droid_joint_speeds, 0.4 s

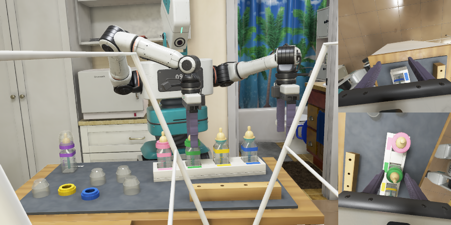R joints 126 11 -127 87 -50 69 155, 475 -55 988, 0 0 -100, -99 15 0, 67. L joints 110 40 -104 80 105 -91 -68, 535 260 1001, 0 0 -100, 96 -26 0, 90. Torso joints 345. Base. Camera 1483 -352 1285, -96 21 -18, 22 97 -5

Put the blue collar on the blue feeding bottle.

[0.17, 0.04, 0.12, -0.14, 0.13, 0.29, -0.09, 0.48, 0.00, 0.00, 0.00, 0.00, 0.00, 0.00, 0.00, 0.30, 0.000, 0.000, 0.000, 0.000]
